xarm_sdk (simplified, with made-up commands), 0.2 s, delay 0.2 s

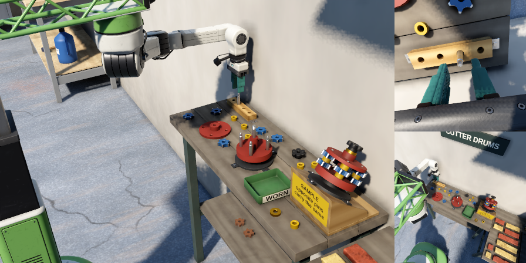R 868 250 105, -1 0 -100, 1 100 0, 36. Base. Camera -23 -1310 990, 34 78 -52, 90 -44 -7
arm.set_servo_cartesian([867.7, 249.9, 104.6, -179.9, -0.3, 179.7])
arm.set_gripper_position(321)
base.move(0.0, 0.0, 0.0)

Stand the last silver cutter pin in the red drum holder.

arm.set_servo_cartesian([868.7, 249.0, 77.9, -180.1, -0.2, 180.0])
base.move(0.1, 0.0, 0.0)
